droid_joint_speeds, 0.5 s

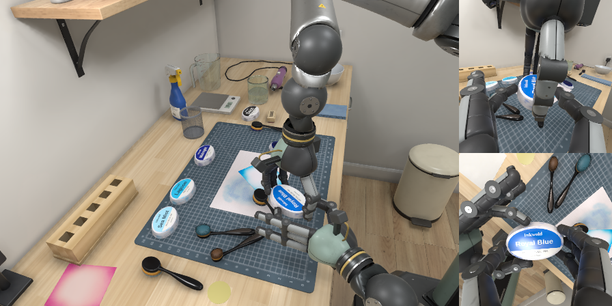R joints 122 49 -126 122 -68 7 -117, 468 -259 909, 7 1 -100, 10 -100 0, 91, tips 0 -57 145, 23 44 147, 0 52 146, -23 40 147. L joints 18 -2 -28 86 -59 -1 104, 469 -236 903, 5 -100 0, -100 -5 0, 60, tips 0 40 145, 23 -88 141, 0 -37 147, -23 -88 141. Torso joints 681. Camera 758 122 1393, -31 -73 -61, -90 43 -7

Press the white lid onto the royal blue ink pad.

[0.00, 0.00, 0.00, 0.00, 0.00, 0.00, 0.00, 0.40, 0.000, 0.000, 0.000, 0.000, 0.000, 0.000, 0.000, 0.000, 0.000, 0.000, 0.000, 0.000, 0.00, 0.00, 0.00, 0.00, 0.00, 0.00, 0.00, 0.33, 0.000, 0.024, 0.000, 0.000, -0.022, -0.016, 0.000, -0.029, 0.001, 0.000, -0.022, -0.016, 0.000]
